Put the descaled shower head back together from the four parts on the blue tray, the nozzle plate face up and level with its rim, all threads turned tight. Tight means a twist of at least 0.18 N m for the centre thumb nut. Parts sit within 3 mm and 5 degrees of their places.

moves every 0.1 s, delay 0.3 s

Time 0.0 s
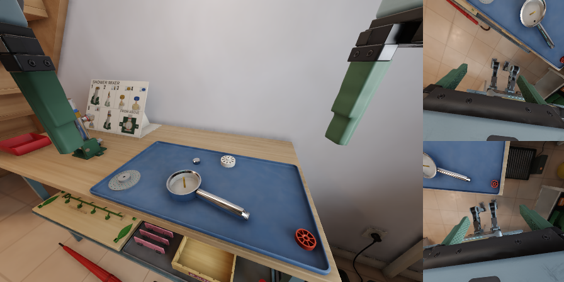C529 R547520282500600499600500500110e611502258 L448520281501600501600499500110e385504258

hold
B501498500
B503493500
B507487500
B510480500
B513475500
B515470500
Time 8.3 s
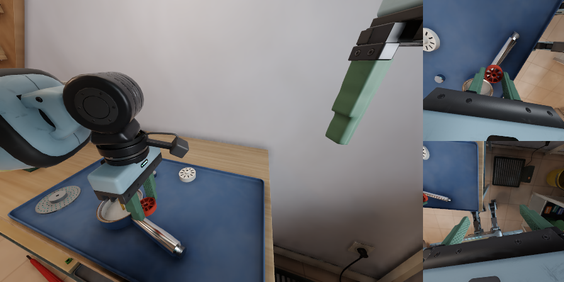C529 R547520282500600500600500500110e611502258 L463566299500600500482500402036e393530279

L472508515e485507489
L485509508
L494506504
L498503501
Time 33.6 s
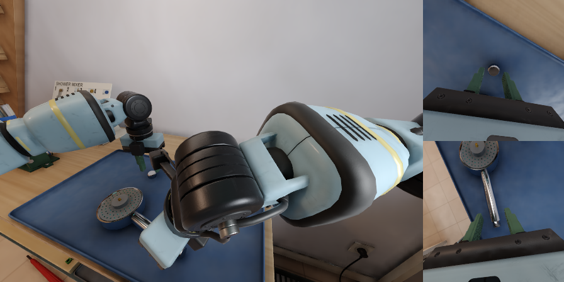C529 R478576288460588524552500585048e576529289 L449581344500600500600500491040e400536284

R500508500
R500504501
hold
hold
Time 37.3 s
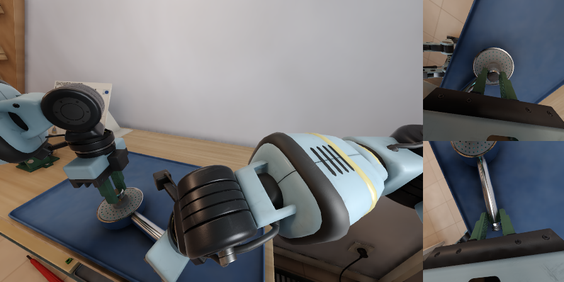C529 R478584287460588524552500585027e576534290 L442571310500600500497500600027e380528267

L500504500
L500504500
L500503500
hold
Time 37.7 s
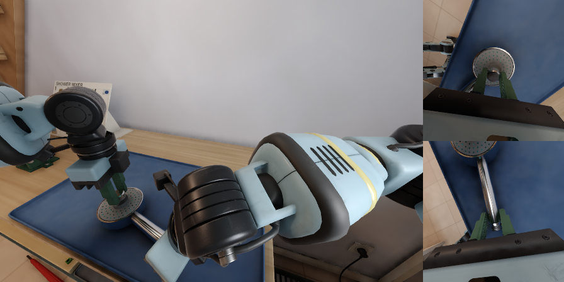C529 R478584287460588524552500585027e576534290 L443573310500600500497500600027e380529268

L500501500
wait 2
L500501500500521500500
L500501500500542500500e500503501
L500501500500552500500
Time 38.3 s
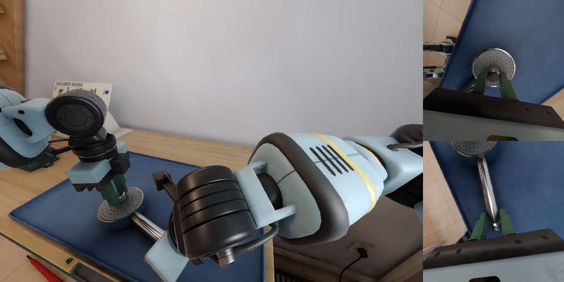C529 R478584287461589524552500585027e575534290 L443574310500600500497500600027e379529268

L500501500499555500500
L500501500499556500500e501504502
L500501500499556500500
L500501500499556500500
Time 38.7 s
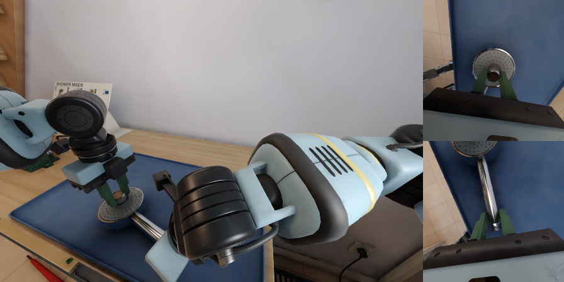C529 R478584287461589524552499585027e575534290 L443574310500600500536500593027e379531268

L500501499499556500500
L500501499499556500500e500504501
Re501495499 L500501499499556500500
L500501499499556500500
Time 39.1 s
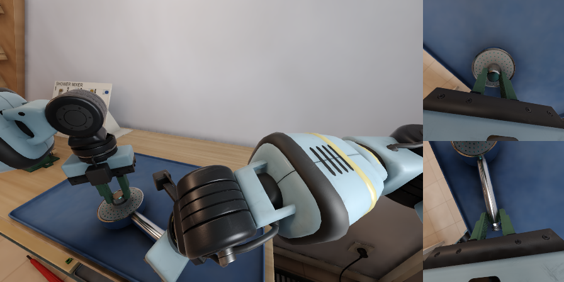C529 R478584287460589524552500585027e576534290 L443574310500600500593500536027e379533269

L500501500499556500500
L500501500499556500500
L500501500500556500500e500504501
L500501500500556500500
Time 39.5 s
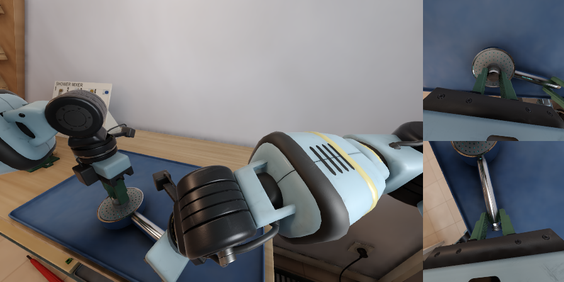C529 R478584287460589524552500586027e576533290 L443574310500600500584500446027e379535269

L500501500499555500500
L500501500499556500500e500504501
L500501500500556500500
L500501500500556500500
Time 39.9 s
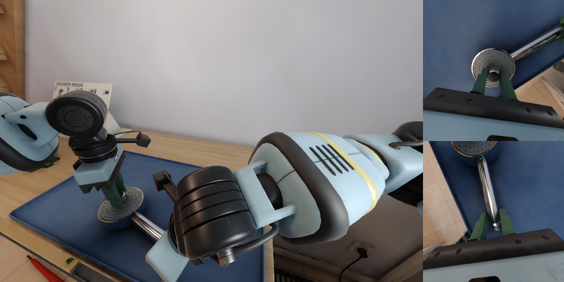C529 R478585287461589524552500585027e575533290 L443574310500600500517500401027e380537270

L500501500499556500500e499503500
L500501500499556500500
L500501500500556500500
L500501500500556500500e501503501
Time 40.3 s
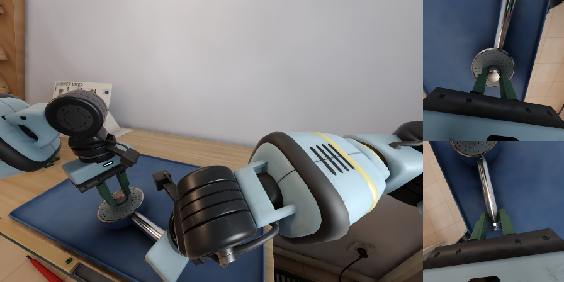C529 R478584287460589524552500585027e576533290 L443574310500600500438500421027e380539271

L500501500499555500500e500500500
L500501500499553500500e499492498
L500501500500549500500
L500501500500531500500
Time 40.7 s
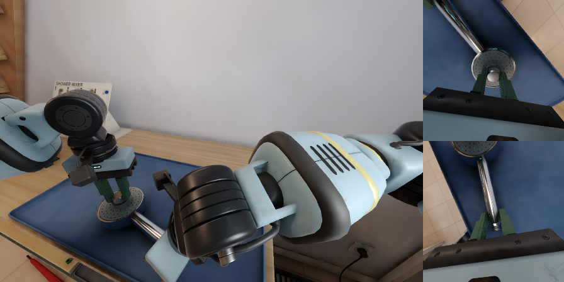C529 R478584287460589524552500585027e576533290 L443574310500600500400500493027e380541271

hold
hold
hold
L501501500500500500510
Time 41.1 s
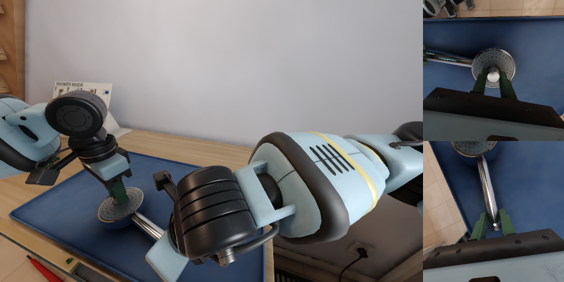C529 R478584287461589524552500585027e576533290 L443574310500600500416500554027e380539271

L501501500500500500509
hold
hold
L499500500500489500500
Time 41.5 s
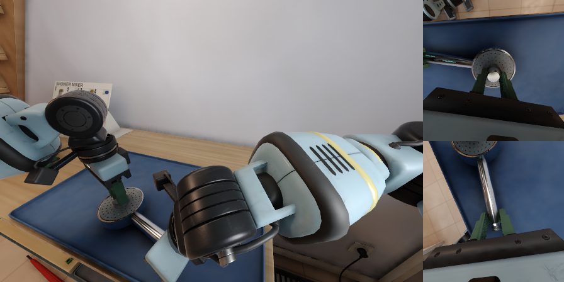C529 R478584287460589524552500585027e576533290 L443574310500600500418500557027e380539271

L499500500500470500500e500495499
L500500500500454500500
L500499500500447500500
L500500500500445501500e501495500
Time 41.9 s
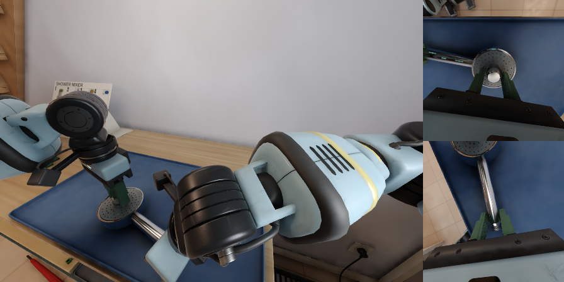C529 R478584287460589524552500585027e576533290 L443574310500600500415500552036e380540271

L500500500500444501500
L501500500501444500500
L500501500501444500500e499495499
L499500500500444500500
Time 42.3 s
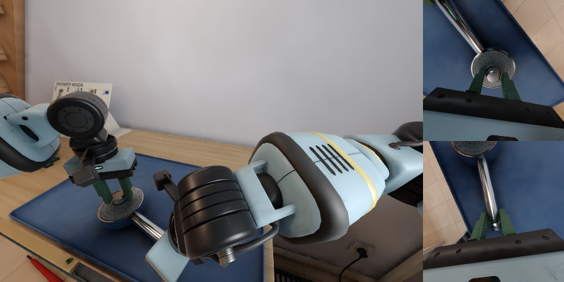C529 R478585287460589524552500585027e576533290 L443575310500600500402500480036e380538270

L500499500500445500500
L500500500500445500500e500494498
L500500500500444500500
L500500500500444500500
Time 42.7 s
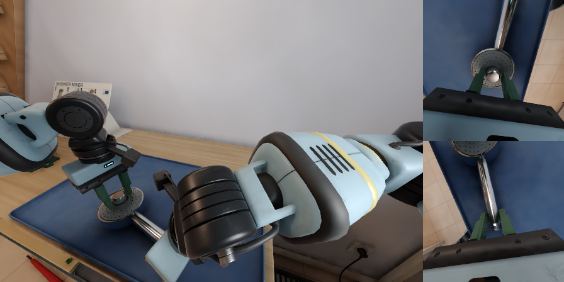C529 R478584287460589524552500585027e576533290 L443574310500600500458500409036e379536269

L500500501500445500500e502494500
L500500501500444501500
L500500500500444501500
L500500500500444500500e500494498
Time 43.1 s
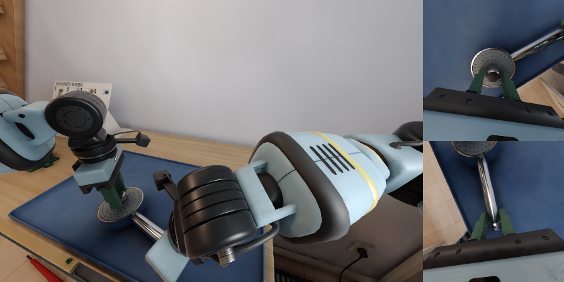C529 R478584287460589524552500585027e576533290 L443574310500600500529500404036e379534269

L500500500501444500500
L500500500501444500500
L500500500500445500500e501494499
L500500500500445500500
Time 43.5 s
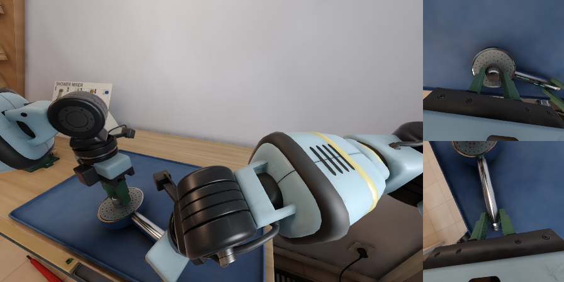C529 R478584287460589524552500585027e576533290 L443574310500600500595500467036e379531268

L500500500500444500500e500494498
L500500500500444500500
L500499500501445500500e499494497
L500500500501446500500
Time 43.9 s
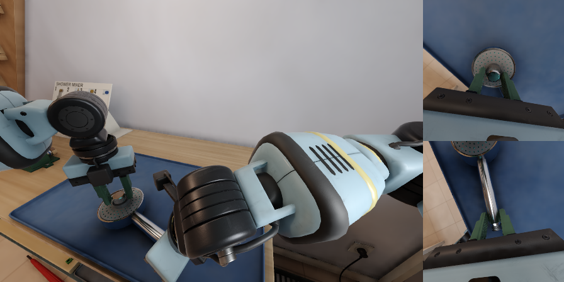C529 R478584287460589524552500585027e576533290 L443575310500600500588500548036e379529268

L500500500500449500500e501493498
L500500500500462500500
L500500500500482500500
L499500500500495500500
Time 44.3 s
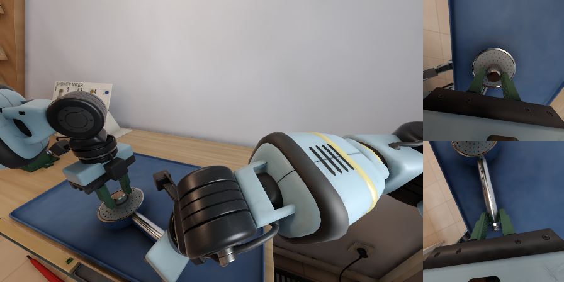C529 R478585287460589524552500585027e576533290 L443575310500600500525500597036e379527267

hold
L500500500
L500500500500501500464
hold
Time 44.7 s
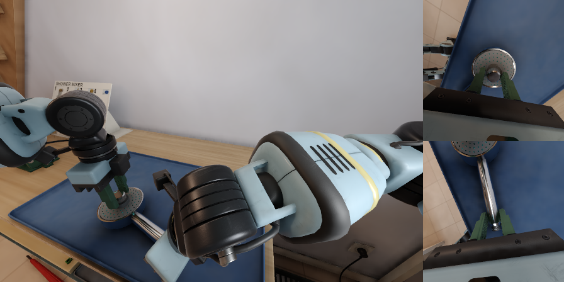C529 R478584287460589524552500585027e576533290 L443574310500600500500500600036e380525266

L500500500500500500500
hold
L500500500500511500500
L501500500500529500500
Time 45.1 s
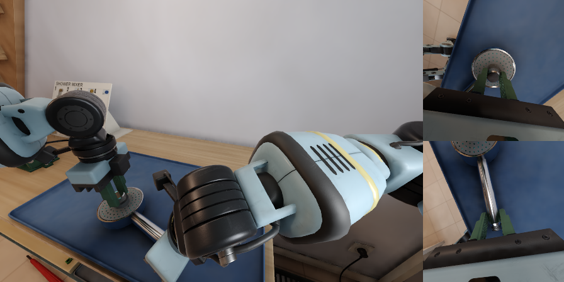C529 R478584287460589524552500586027e576533290 L443574310500600500501500600026e380525266

L501500500500544500500e500502501
L500500500500552500500
L500500499500556500500
L500500499499556500500
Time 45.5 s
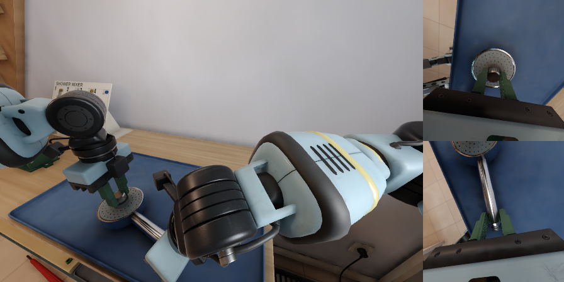C529 R478584287460589524552500585027e576533290 L443574310500600500528500596026e380526267

L500500500499555500500e501503502
L501500500499556500500
L500500500500556500500
L500500499500556500500
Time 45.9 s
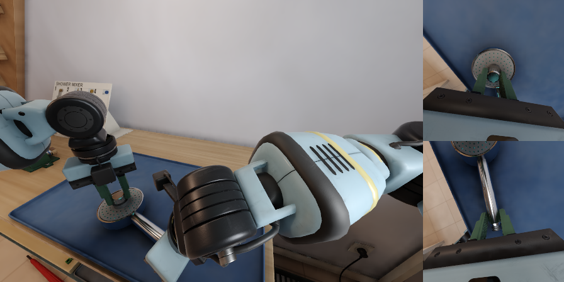C529 R478584287460589524552500586027e576533290 L443574310500600500590500545026e379529267

L500500499499556500500e500503501
L500500500499556500500
L500500500500556500500
L500500500500556500500e500504501
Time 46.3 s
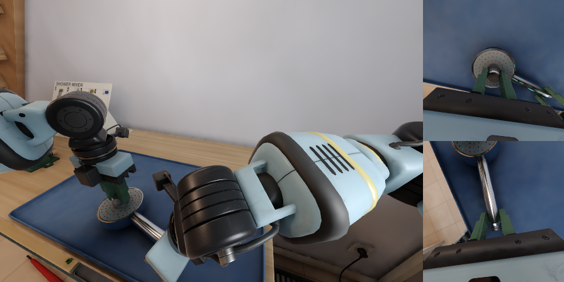C529 R478584287460589524551500586027e576533290 L443575310500600500593500464026e379532268

L500500500500556500500
L500500500500556500500
L500500500499556500500e501504502
L500500500500556500500
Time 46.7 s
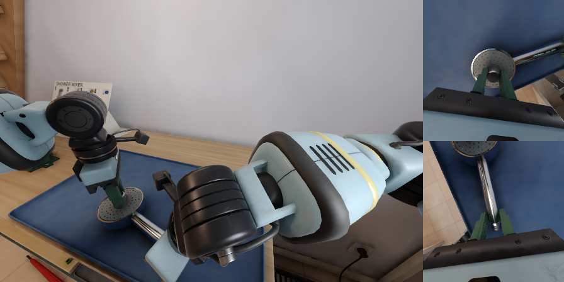C529 R478584287460589524552500586027e576533290 L443574310500600500535500407026e379533269

L500500500500556500500
L500500499500556500500e500504501
L500500500500555500500
L500500500500555500500
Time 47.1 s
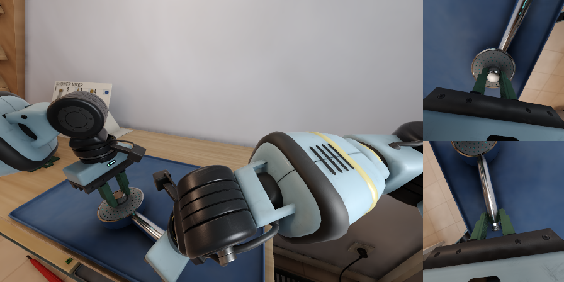C529 R478584287460589524552500586027e576533290 L443575310500600500454500411026e379535269

L500500500500556500500e499503500
L500500500500557500500
L500500500500554500500
L500500500500550500500e501502501
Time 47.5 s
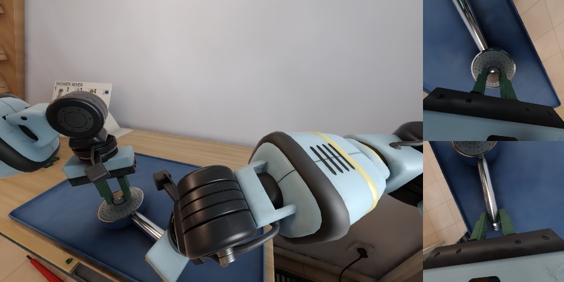C529 R478584287460589524552500585027e576533290 L443574310500600500404500473026e380538270

L500500500500537500500
L500500500500518500500
hold
hold
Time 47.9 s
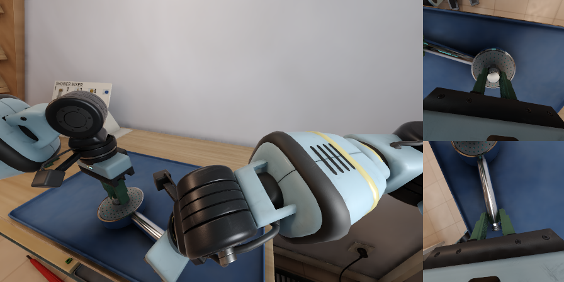C529 R478584287460589524552500585027e576533290 L443575310500600500412500548026e380539270

L500500500500500500510
hold
hold
hold
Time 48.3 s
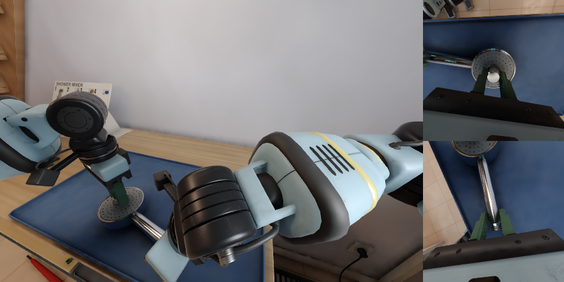C529 R478584287460589524552500585027e576533290 L443575310500600500417500556027e380539270

L500500500500497500500
L500500500500481500500
L500500500500462500500
L500500500500450500500e500494499
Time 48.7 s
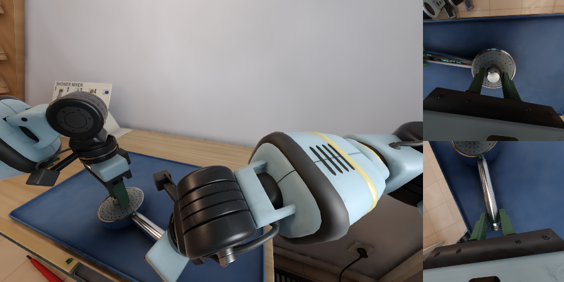C529 R478584287460589524552500585027e576533290 L443575310500600500417500555036e380539270

L500500500500446501500
L500500500500445501500
L500500500500444500500e500494499
L500500500501444500500
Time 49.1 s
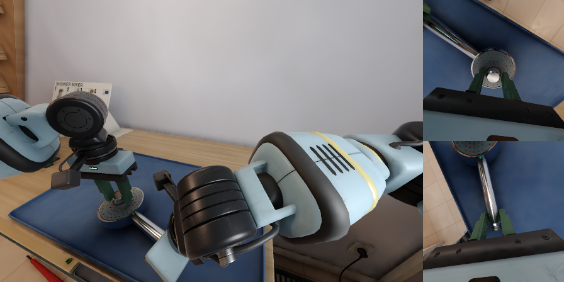C529 R478584287460589524552500585027e576533290 L443575310500600500401500511036e380538270

L500500500501444500500
L500500500500445500500e500497500
L500500500500444500500
L500500500500444500500e500494498
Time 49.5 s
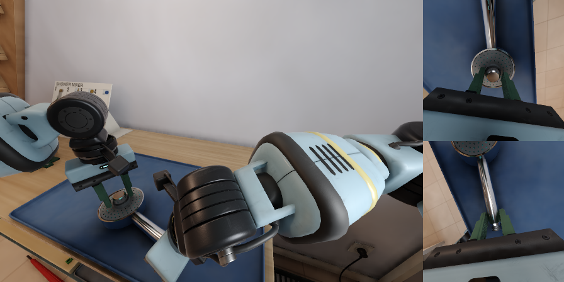C529 R478584287461589524552500585027e576533290 L443575310500600500425500434036e379536270

L500500500500444500500
L500500500500444500500
L500500500500444500500e501494499
L500500500500444500500
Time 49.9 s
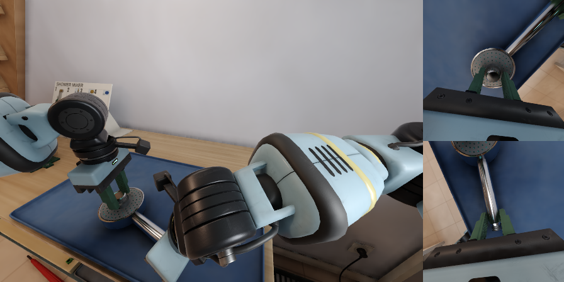C529 R478585287460589524552500585027e576533290 L443575310500600500509500400036e379535269

L500500500500444501500
L500500500500445500500e500494498
L500500500500444500500
L500500500500444500500
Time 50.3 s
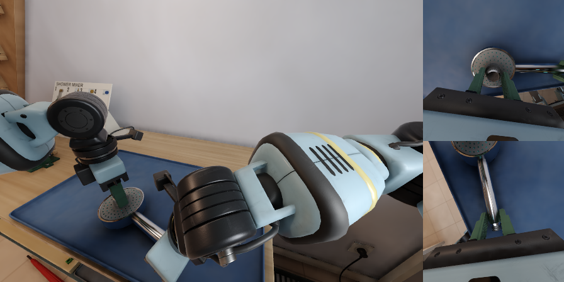C529 R478585287460589524552500585027e576533290 L443575310500600500580500440036e379533269

L500500500500444500500e500494498
L500500500501445500500
L500500500501444501500e500491497
L499500500500444500500
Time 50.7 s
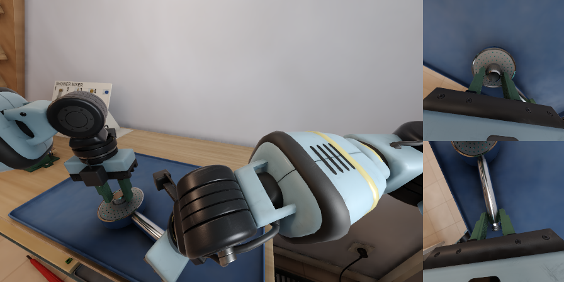C529 R478584287460589524552500585027e576533290 L443575310500600500598500519036e379531268

L500499500500445500500
L500500500500448500500
L500500500500454500500e502493499
L500500500500472500500
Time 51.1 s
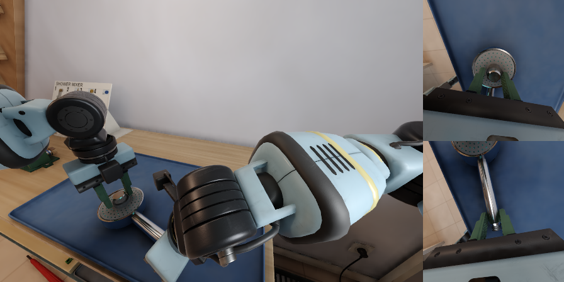C529 R478584287460589524552500585027e576533290 L443574310500600500552500585036e379527267

L500500500500490500500
hold
hold
L500500500500500500464
